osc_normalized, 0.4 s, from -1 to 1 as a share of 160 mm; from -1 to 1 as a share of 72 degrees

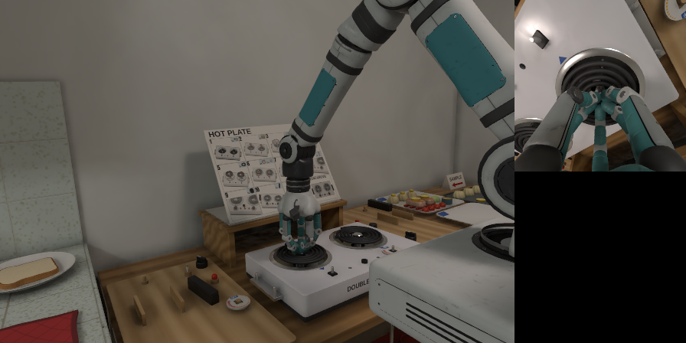R 523 72 96, 0 -1 -100, 100 -8 0, 6, tips 0 -11 145, 13 -5 146, 6 8 144, -8 11 145, -12 -5 145. Base. Camera -159 554 446, 87 -47 -18, -48 -87 -5

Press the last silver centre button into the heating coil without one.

[-0.016, 0.167, 0.201, 0.005, 0.001, -0.024, 0.76, 0.000, -0.056, 0.018, 0.060, -0.017, 0.022, 0.038, 0.051, 0.026, -0.037, 0.056, 0.028, -0.067, -0.018, 0.028, 0.000, 0.000, 0.000]
